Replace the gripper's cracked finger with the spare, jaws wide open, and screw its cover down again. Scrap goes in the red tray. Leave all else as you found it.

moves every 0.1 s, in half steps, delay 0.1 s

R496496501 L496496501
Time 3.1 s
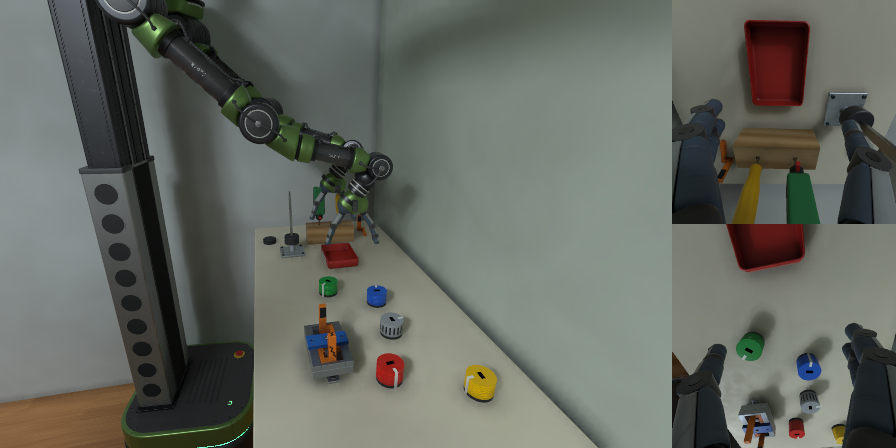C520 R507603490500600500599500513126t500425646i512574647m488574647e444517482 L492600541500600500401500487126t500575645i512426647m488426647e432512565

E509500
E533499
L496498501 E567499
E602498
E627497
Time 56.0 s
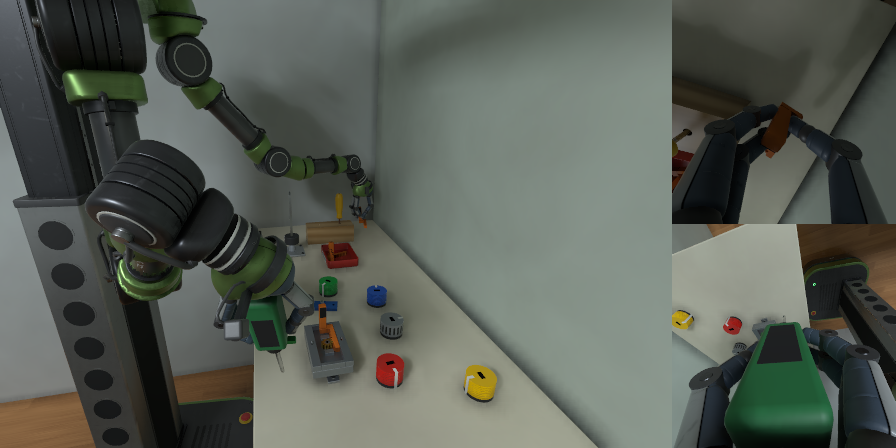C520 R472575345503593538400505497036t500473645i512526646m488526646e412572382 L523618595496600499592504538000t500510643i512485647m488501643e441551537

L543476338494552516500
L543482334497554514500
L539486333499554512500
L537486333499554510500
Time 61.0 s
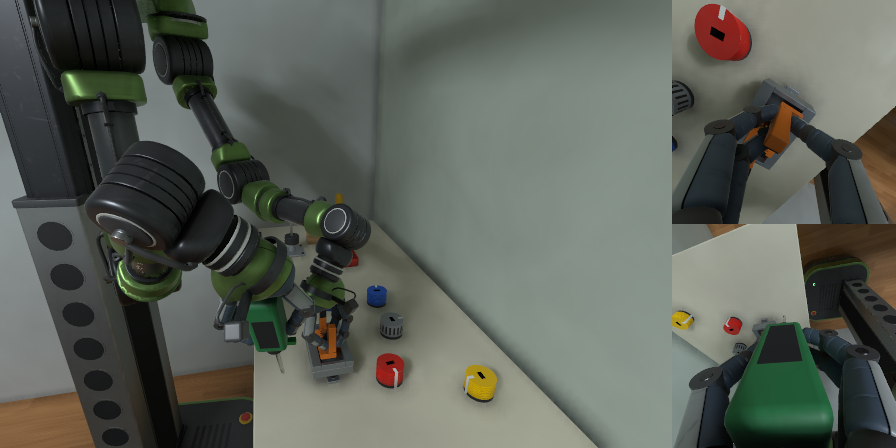C520 R472575345503593538400505497036t500473645i512526646m488526646e412572382 L491617390510599503423509437000t500511644i512486646m488501643e437551459

hold
Lt500491496i500520490m500500501
hold
L498500502
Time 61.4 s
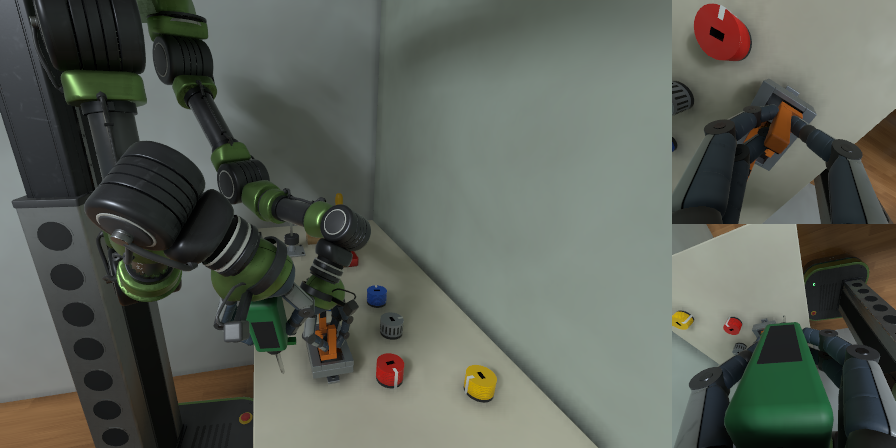C520 R472575345503593538400505497036t500473645i512526646m488526646e412572382 L491618390510599503423510437001t500511644i512486646m488501644e437551458

L498506502500498500500
L498510502
L498512502
L498510502
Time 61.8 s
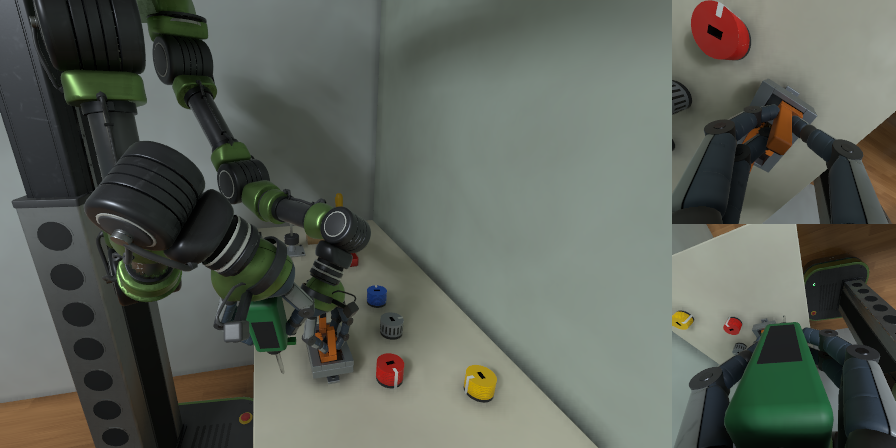C520 R472575345503593538400505497036t500473645i512526646m488526646e412572382 L491619390510599504423510437001t500512644i512487646m488501644e437551458

L498510502500500500500
L498512502
L498512500
L500510500
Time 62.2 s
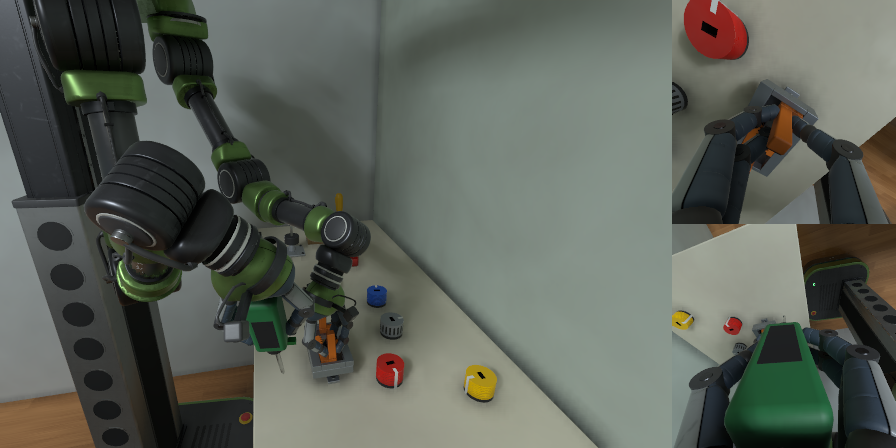C520 R472575345503593538400505497036t500473645i512526646m488526646e412572382 L491621390509599504423510437001t500512644i512487646m488501644e437550458

Li500519491m500500499
L498498502
hold
hold
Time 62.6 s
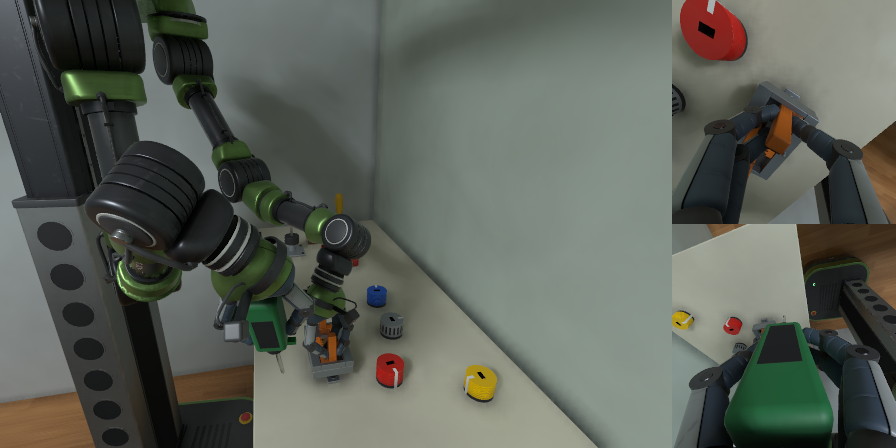C520 R472575345503593538400505497036t500473645i512526646m488526646e412572382 L491622390509599504423510437001t500512644i512487646m488501643e438549458

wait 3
Lt500491497i500518492
Lt500496499i500509497
Lt500501500i500500501
Lt500501500i500498500m500498500
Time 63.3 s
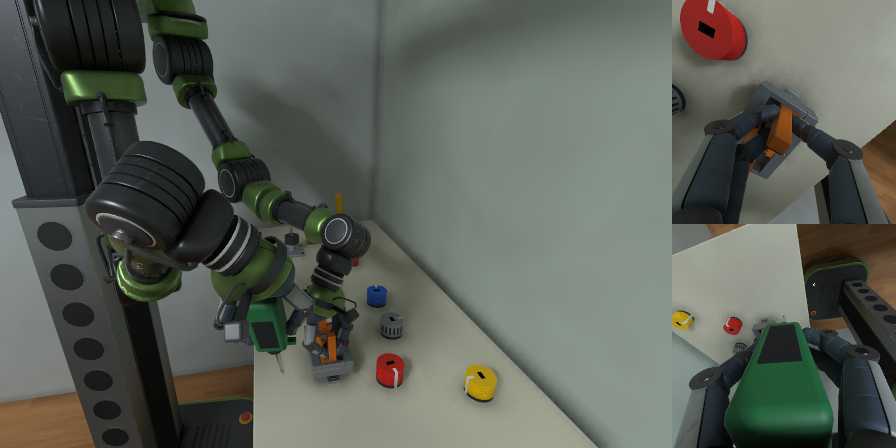C520 R472575345503593538400505497036t500473645i512526646m488526646e412572382 L491622390509599504423510437001t500512644i512487646m488501643e437550458

Lt500503499i500498499m500497500
Lt500504500i500497499m500495500
Lt500510501i500491500m500483502
Lt500518501i500483500m500475502
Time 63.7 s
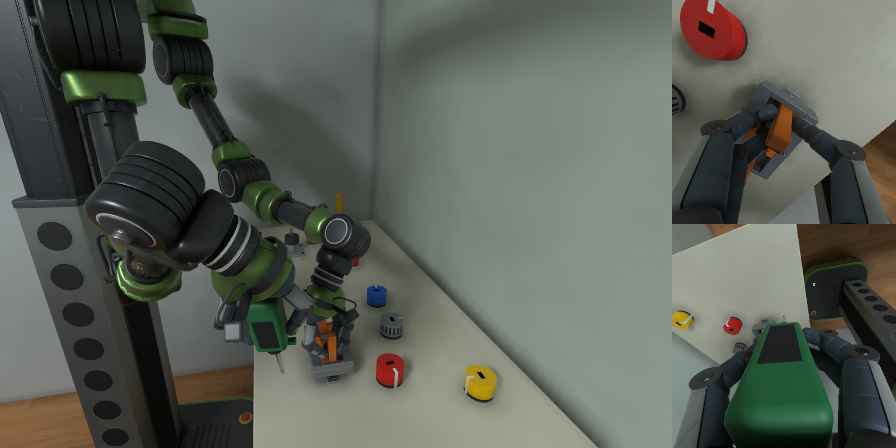C520 R472575345503593538400505497036t500473645i512526646m488526646e412572382 L491622390509599504423510437007t500515644i512484646m488498643e437550458

Lt500524501i500476501m500469503
Lt500527501i500473501m500468502
Lt500528500i500472500m500468501
Lt500521500i500479500m500474500
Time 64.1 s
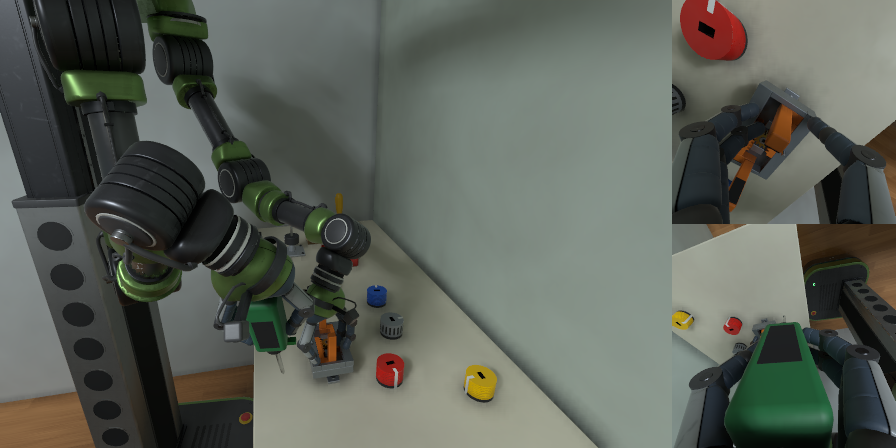C520 R472575345503593538400505497036t500473645i512526646m488526646e412572382 L491622390509599504423510437058t500539646i512461647m488467647e437550458

Li500489499
hold
hold
L498484502
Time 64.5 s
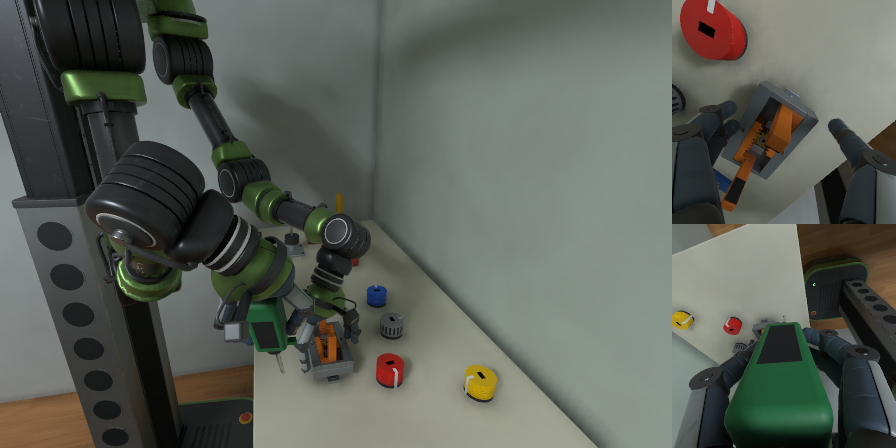C520 R472575345503593538400505497036t500473645i512526646m488526646e412572382 L491622390509599504423510437101t500560646i512441647m488442647e437550458

L498462502
L497436506498508496500
L499414510497522492500
L505412525494544481500
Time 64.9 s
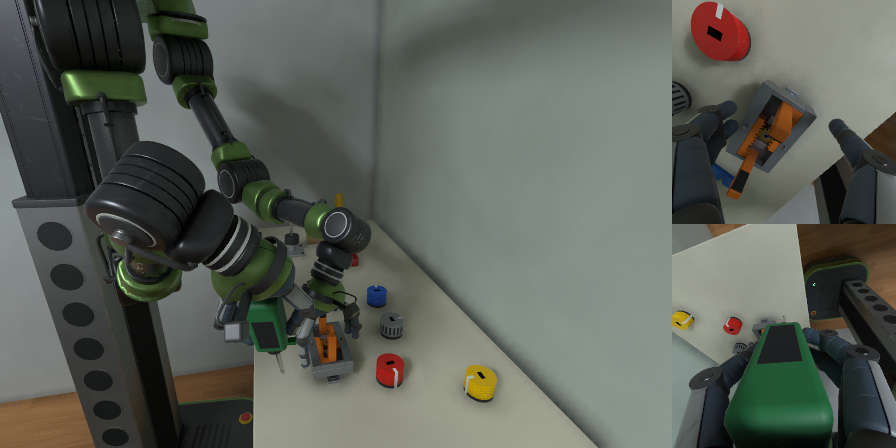C520 R472575345503593538400505497036t500473645i512526646m488526646e412572382 L491619390510599504423510437102t500560646i512441647m488441647e437550458

L518424540489566471500
L532442556486580460500
L544458565482584456500
L551468572481580454500
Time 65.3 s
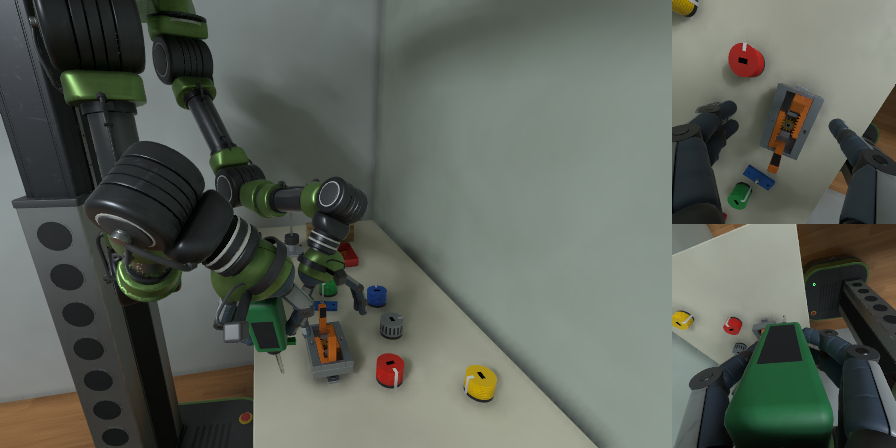C520 R472575345503592538400505497036t500473645i512526646m488526646e412572382 L494605394523597493409519463102t500560646i512441647m488441647e433555463

L553476574481576452500
L550478576481572452500
L546480577483570450500
L540480581487568448500
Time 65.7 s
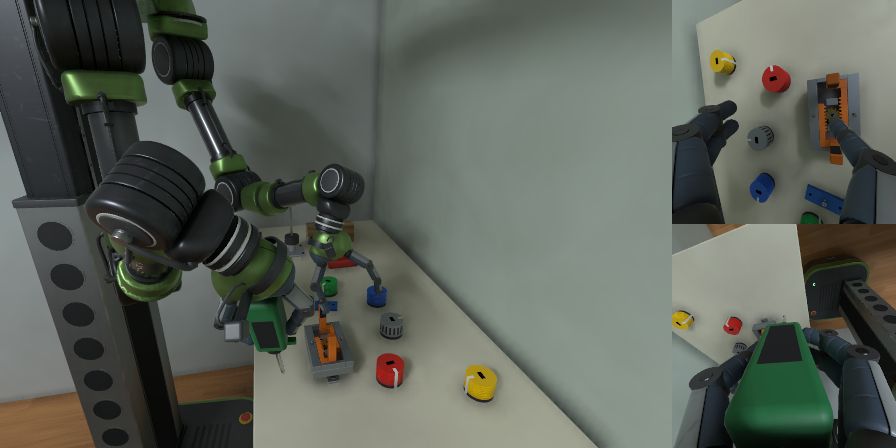C520 R472575345503593538400505497036t500473645i512526646m488526646e412572382 L504600406539586468409542500102t500560646i512441647m488441647e429561473

L534482582491566447500
L526486583497568447500
L517490584502568446500
L507496583508570446500
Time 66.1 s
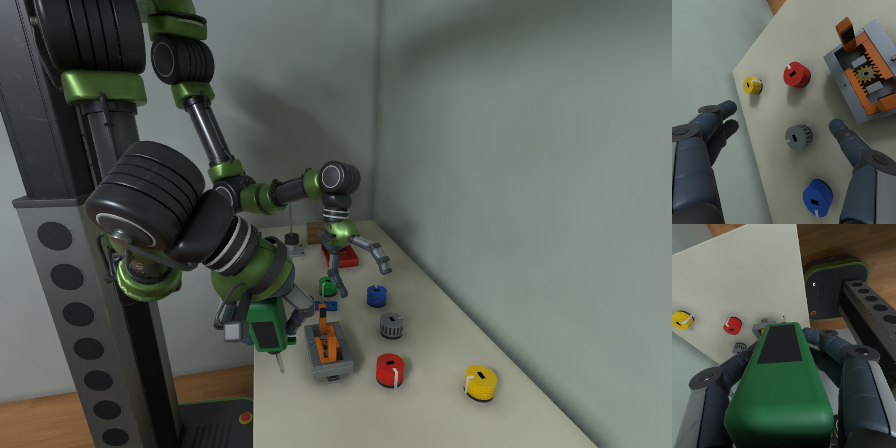C520 R472575345503593538400505497036t500473645i512526646m488526646e412572382 L510597418546571446430566528102t500560646i512441647m488441647e423566483

L497500582512572445500
L488506579520574448500
L478512578525576448500
L470522575533578451500
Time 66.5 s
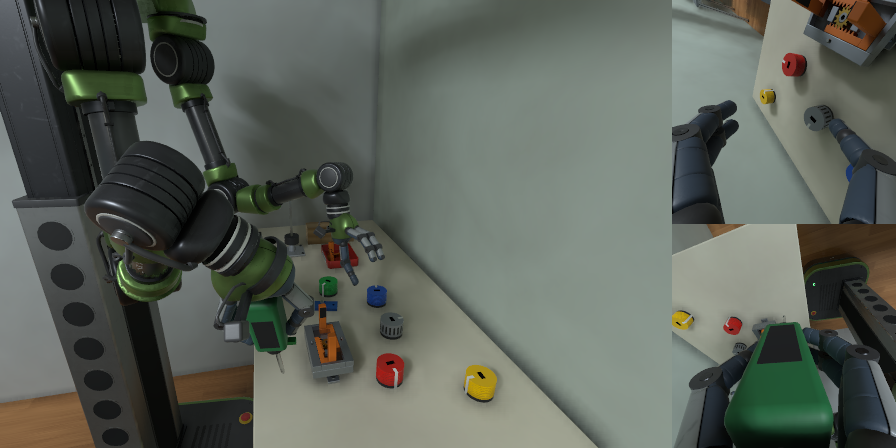C520 R472575345503593538400505497036t500473645i512526646m488526646e412572382 L511596431541561432470579553102t500560646i512441647m488441647e416570491

L464530573537580454500
L459536570545584456500
L455542568549586459500
L451546563554590461500
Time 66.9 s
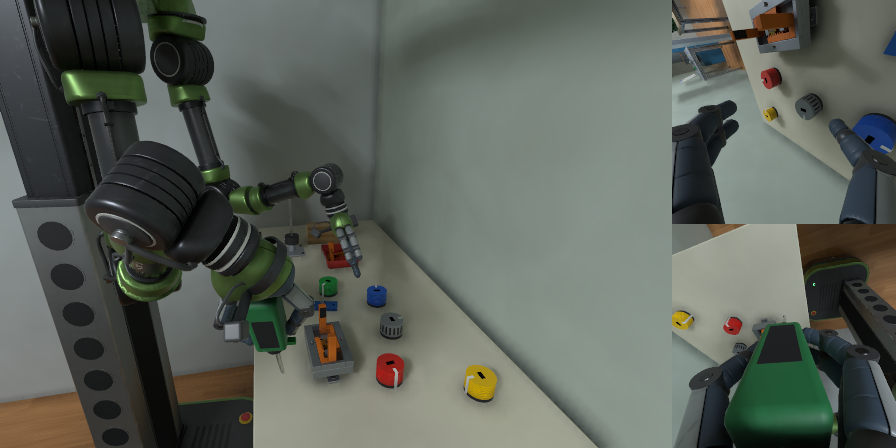C520 R472575345503593538400505497036t500473645i512526646m488526646e412572382 L506601443526565429518569570102t500560646i512441647m488441647e408572495

L448552557560594464500
L449552549564596468500
L449552541565596471500
L451550529567598475500
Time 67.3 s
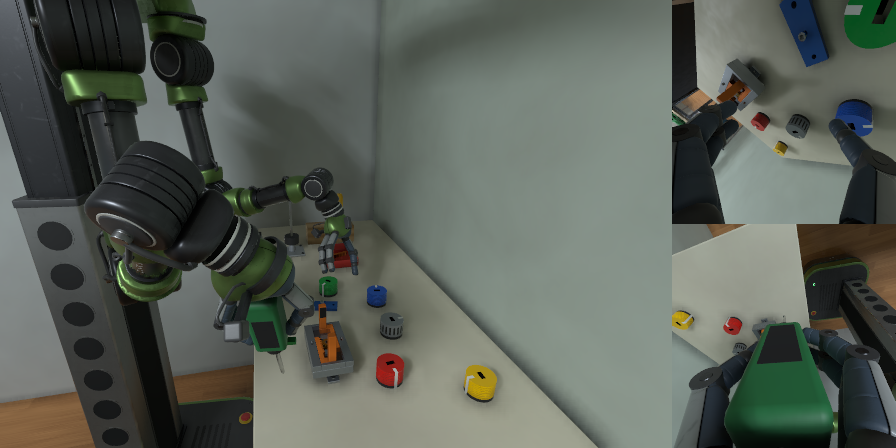C520 R472575345503593538400505497036t500473645i512526646m488526646e412572382 L498609452508583444566538565102t500560646i512441647m488441647e401573498

L452546515567598479500
L452544499564596483500
L453544483560590486500
L460546478545570489500
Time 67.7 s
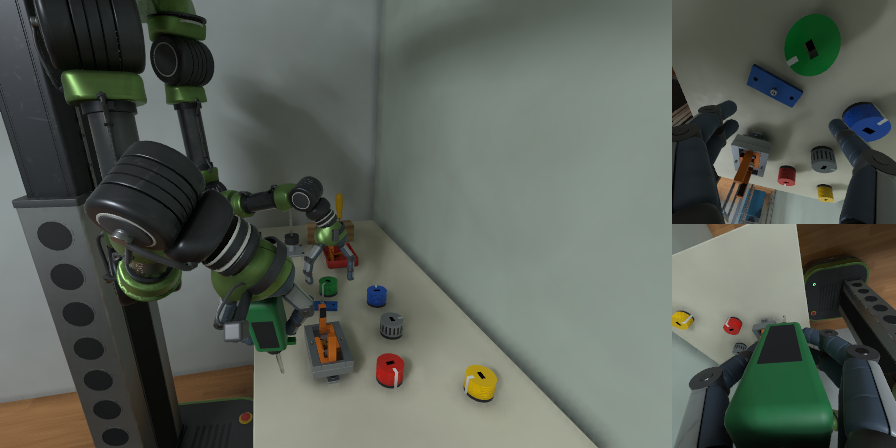C520 R472575345503593538400505497036t500473645i512526646m488526646e412572382 L490617456497597478596509527102t500560646i512441647m488441647e396573499

L472550481529546493500
L483542490
L492526497504510500500
hold
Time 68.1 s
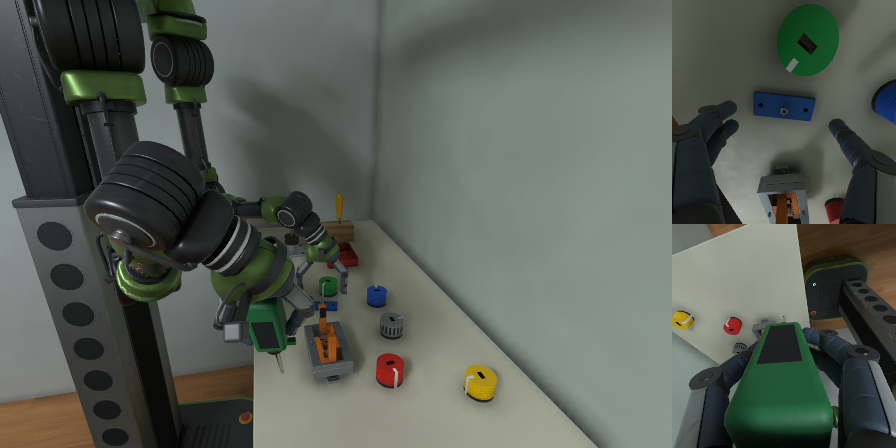C520 R472575345503593538400505497036t500473645i512526646m488526646e412572382 L485625453498600500600502496102t500560646i512441647m488441647e394573499

L498502502500500500500
hold
hold
hold
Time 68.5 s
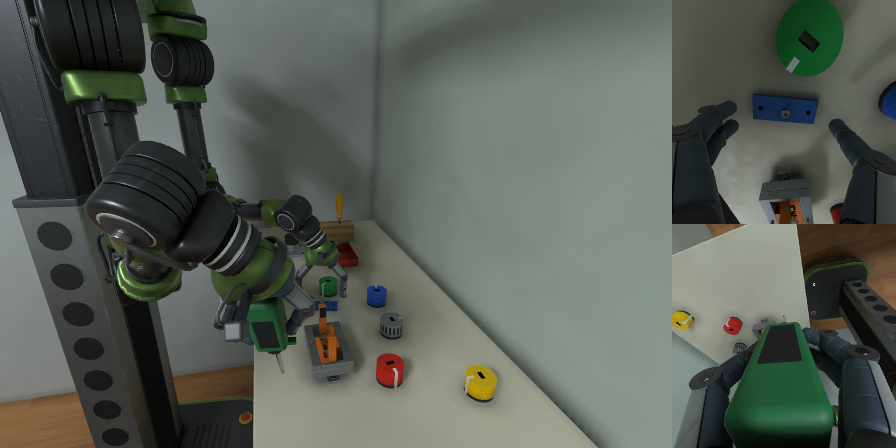C520 R472575345503593538400505497036t500473645i512526646m488526646e412572382 L485627453498600500600502495102t500560646i512441647m488441647e394573499

L500510500
L500524500498500500500
L500536500
L498540502
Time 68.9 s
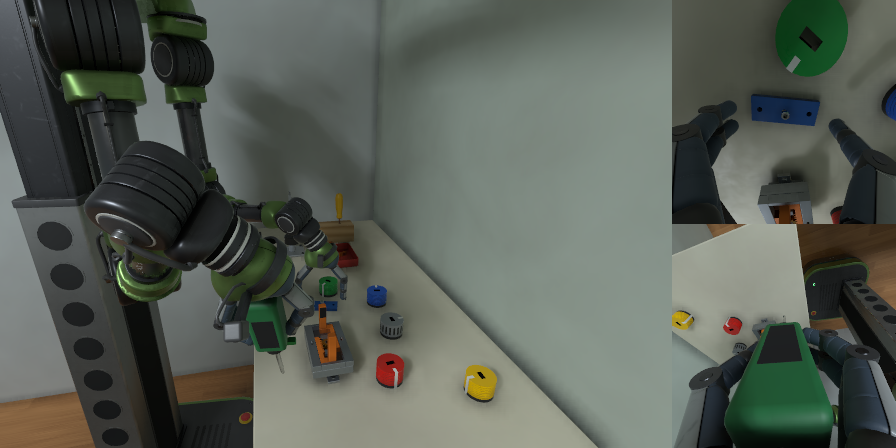C520 R472575345503593538400505497036t500473645i512526646m488526646e412572382 L485629453498600500600502496102t500560646i512441647m488441647e394573499

L498536502
L498528502
L498516502
hold
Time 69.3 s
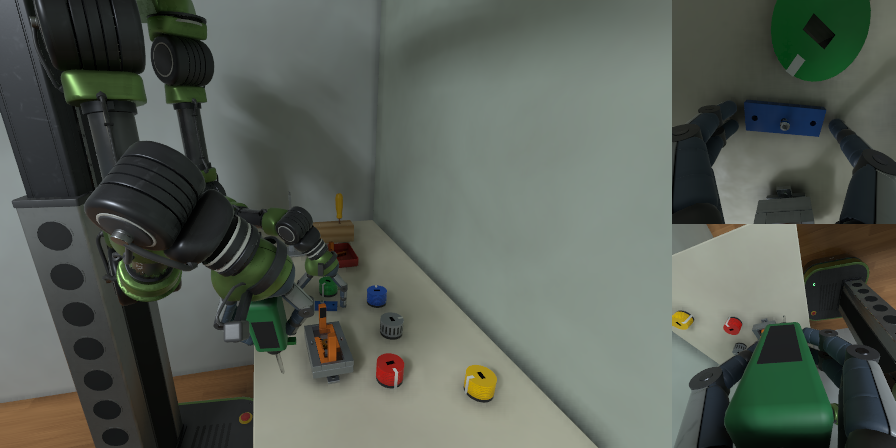C520 R472575345503593538400505497036t500473645i512526646m488526646e412572382 L485635453498600500600502495102t500560646i512441647m488441647e394573499

hold
Lt500497500i500504500m500503500
Lt500496500i500505500m500504500
Li500505500m500504500
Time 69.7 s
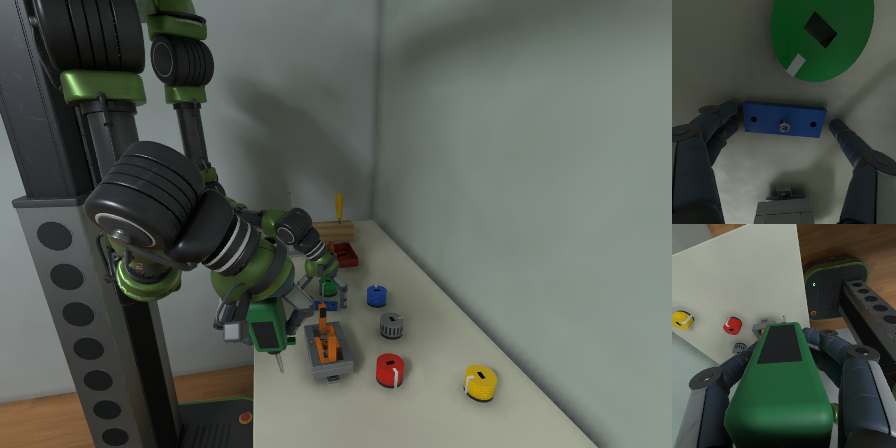C520 R472575345503593538400505497036t500473645i512526646m488526646e412572382 L485635453499600500600501495100t500560646i512443646m488442647e394573499

Lt500495500i500505500m500504500
Lt500495500i500505500m500504500
Lt500495500i500505500m500505500
Lt500494500i500505500m500505500
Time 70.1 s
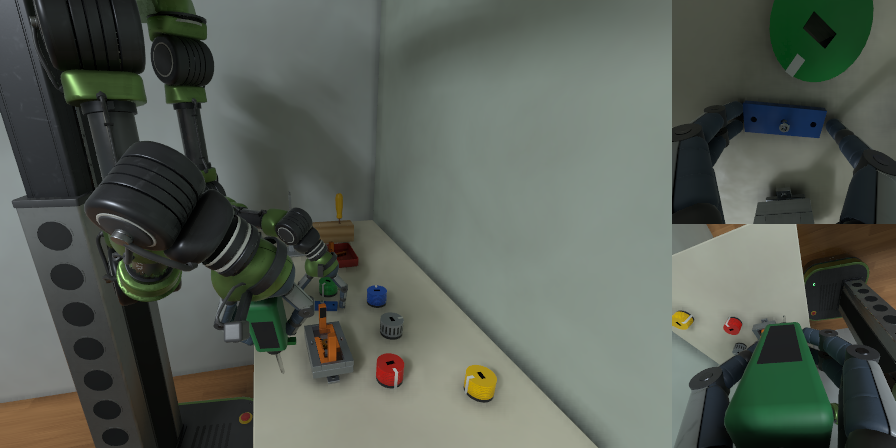C520 R472575345503593538400505497036t500473645i512526646m488526646e412572382 L485635453499600500600501495091t500556645i512449646m488447647e394573499

Lt500494500i500506500m500505500
Lt500494500i500506500m500505500
Lt500499500i500501500m500505500
Lt500498500i500501500m500501500
Lt500492501i500505500m500504500
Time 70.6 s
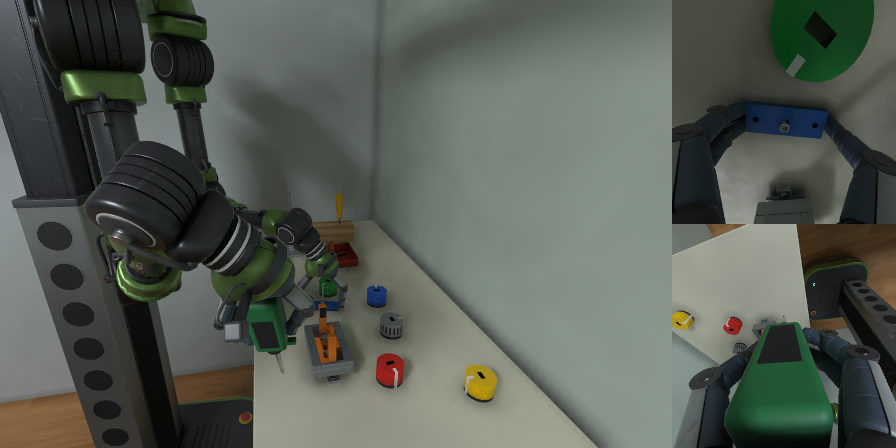C520 R472575345503593538400505497036t500473645i512526646m488526646e412572382 L485635453499600500600501495085t500554645i512451646m488451646e394573499

Lt500486500i500510500m500508500
Lt500483500i500512500m500511500
L498498502i500512500
L500482500t500484500i500513500m500512500
L504462500500498502500
L521440496502494504500
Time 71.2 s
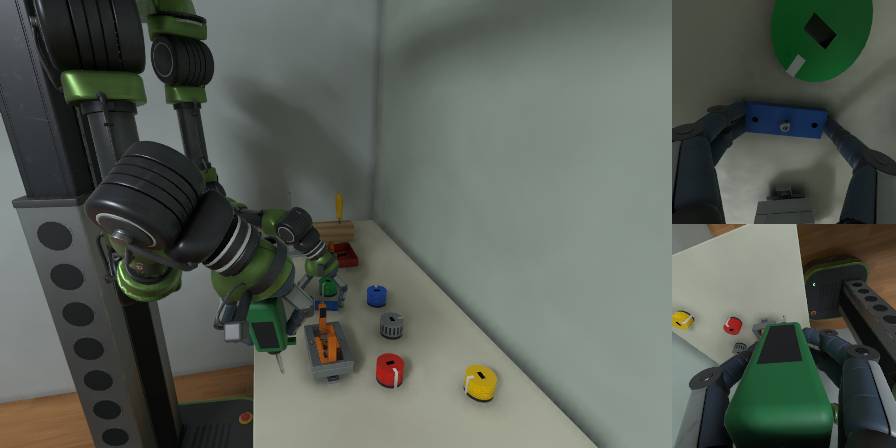C520 R472575345503593538400505497036t500473645i512526646m488526646e412572382 L485634453498600500600502495083t500552645i512452646m488451646e394573499

L539426490501488506500
L569418473503480506500
L592410451501474506500
L596406426500472504500
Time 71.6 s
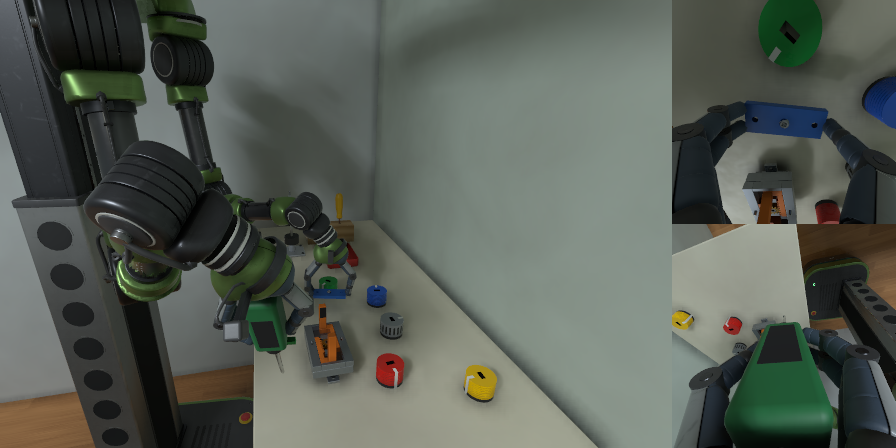C520 R472575345503593538400505497036t500473645i512526646m488526646e412572382 L492623451495600500600505503083t500552645i512452646m488451646e401573495

L585402402498476502500
L555406381496480496500
L526416366495486491500
L491436356493490489500
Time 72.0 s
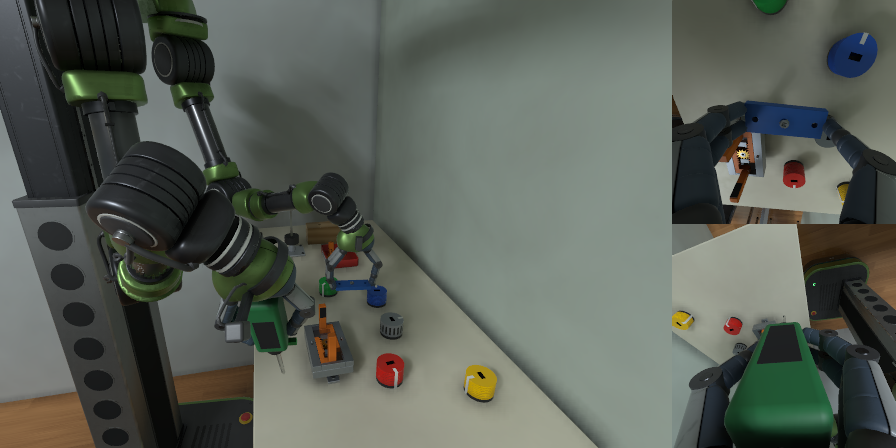C520 R473575345503593538400505497036t500473645i512526646m488526646e412572382 L505608434495600499599505516083t500552645i512452646m488451646e419567482

L463460353493496489500
L434500362497498494500
L418536381500498496500
L420570419504498500500
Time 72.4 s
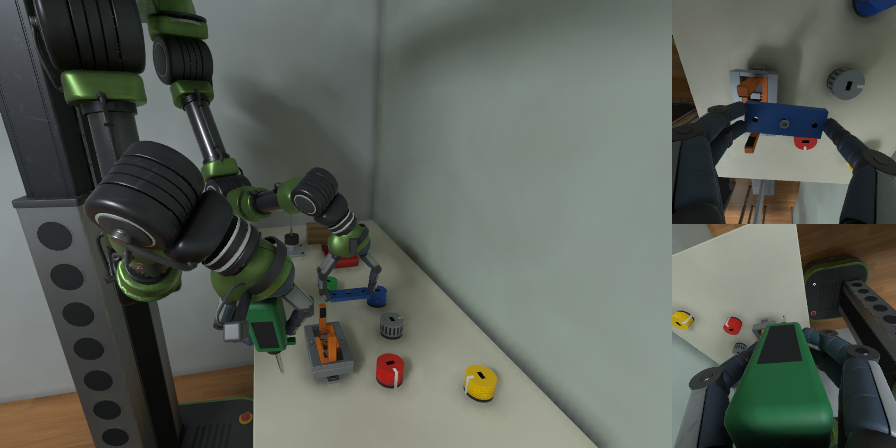C520 R472575345503593538400505497036t500473645i512526646m488526646e412572382 L500603411500600496598501519083t500552645i512452646m488451646e423563471

L434586455506496503500
L459582484
L478566496504498502500
L492540501
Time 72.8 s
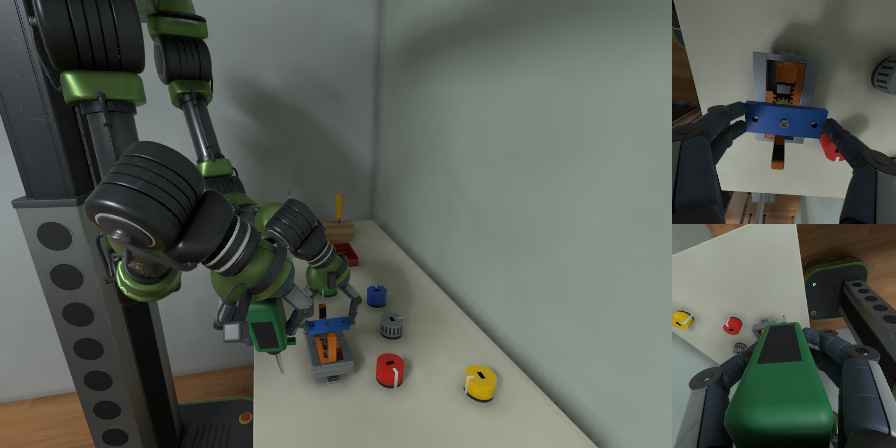C520 R472575345503593538400505497036t500473645i512526646m488526646e412572382 L490616402499600499598501521083t500551645i512452646m488451646e419563467

hold
hold
hold
hold
L498500502498500500500
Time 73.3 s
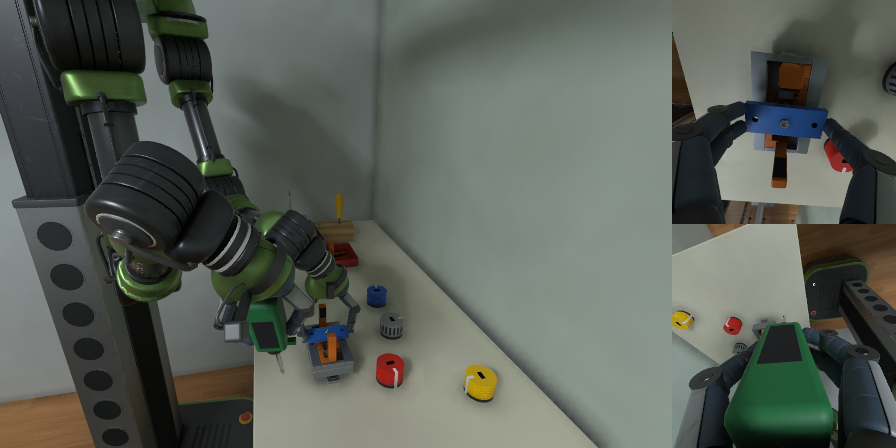C520 R472575345503593538400505497036t500473645i512526646m488526646e412572382 L490620402499600500598501521083t500551645i512452646m488451646e419563466

L496504502498498500500
L496508502
L496510502498498500500
L496512502
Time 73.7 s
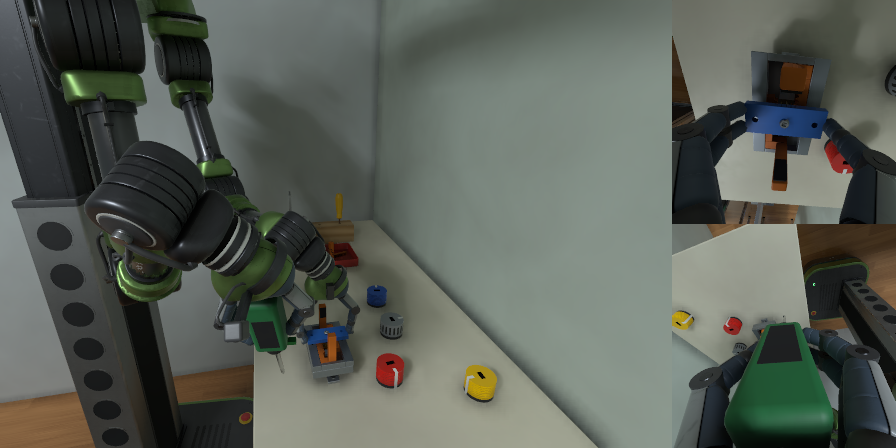C520 R472575345503593538400505497036t500473645i512526646m488526646e412572382 L489621402499600499598502522083t500551645i512452646m488451646e419563467

L498512502
L498512502
L498512502
L498510502
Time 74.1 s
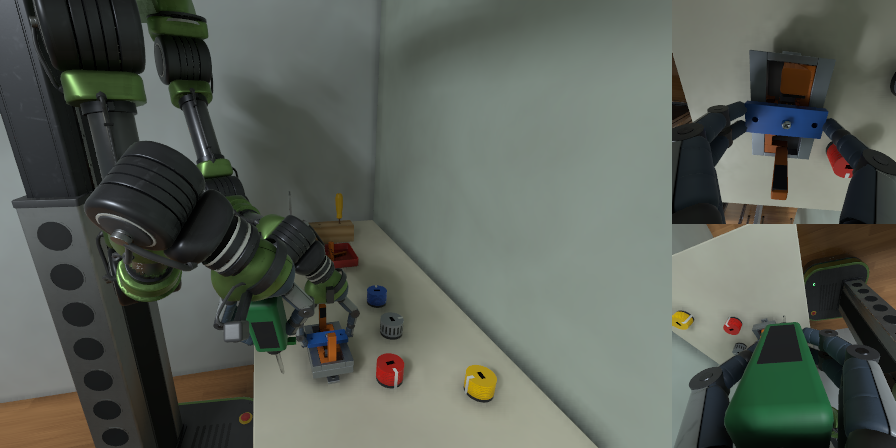C520 R472575345503593538400505497036t500473645i512526646m488526646e412572382 L489623402499600499597502522083t500552645i512452646m488451646e419563467

L498506502
hold
L498498502
hold
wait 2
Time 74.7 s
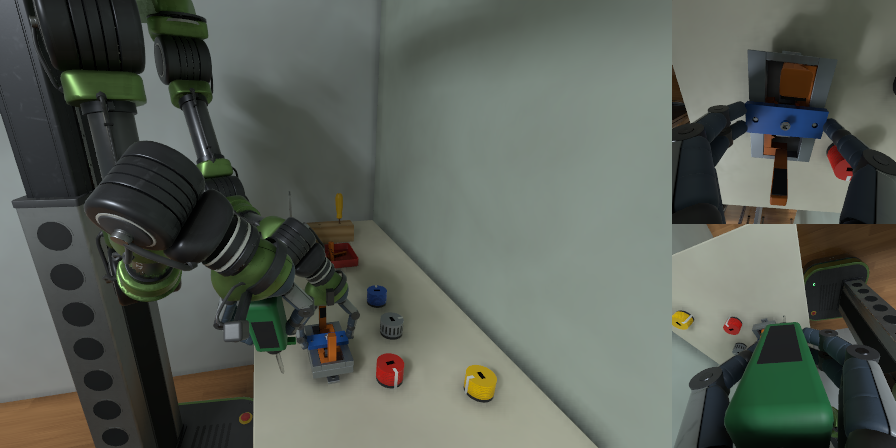C520 R472575345503593538400505497036t500473645i512526646m488526646e412572382 L489624402498600499597502522083t500552645i512452646m488452646e419563467

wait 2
Lt500486500i500511500m500509500
Lt500494500i500505500m500504500
Lt500501500i500499500m500499500
Lt500502500i500498500m500498500
Lt500503500i500497500m500497500
Lt500504500i500496500m500496500
hold
Lt500501500i500497500m500497500
Li500498500
R509498511498496500500
R526500525498490500500 Lt500499501
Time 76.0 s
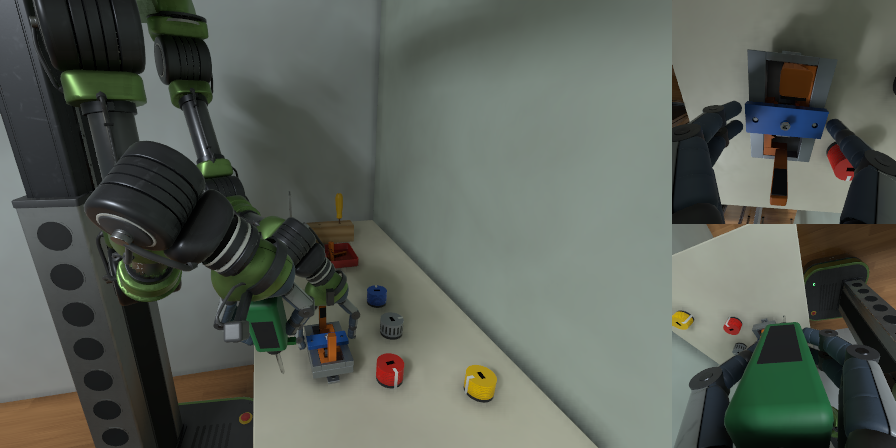C520 R472575345503593538400505497036t500473645i512526646m488526646e412572382 L489624402499600499597502522094t500557645i512446646m488446647e419563467

R550504545496482500500
R570506564494476501500 L498496502
R584508577494472501500 L498480502498500500500
R592508584492470499500 L502458500496498498500
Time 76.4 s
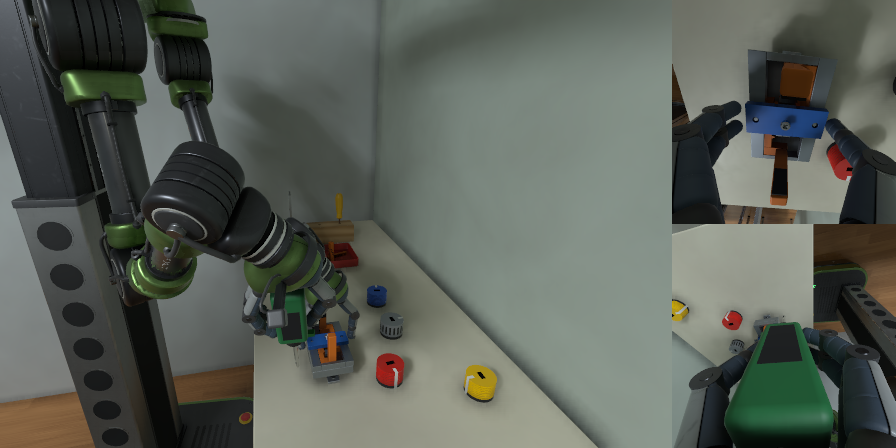C520 R481576352499593536401504486036t500473645i512526646m488526646e414572382 L489623402499600499597502522093t500556646i512446646m488446647e419563467

R594508586492470499500 L512424499487496493500
R593508588492472497500 L529394495475492487500
R595506588492474497500 L547368493456484481500
R598506587492476497500 L561356492440476476500
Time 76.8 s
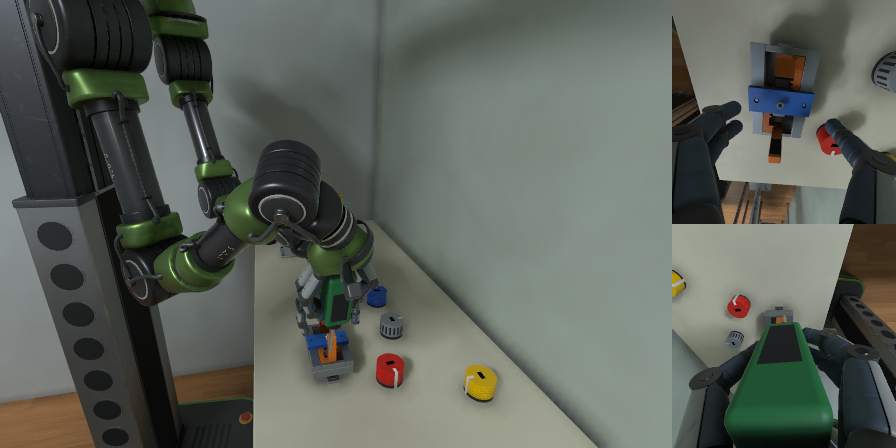C520 R496579365493595531405503470036t500473645i512526646m488526646e420571381 L492611401503599490597499525093t500556646i512446646m488446647e418564468

R596504584492476499500 L571350489430470475500
R592504580492478499500 L578352488428470476500
R578502566494484499500 L575378478438476479500
R559500550494488499500 L570416469452482481500
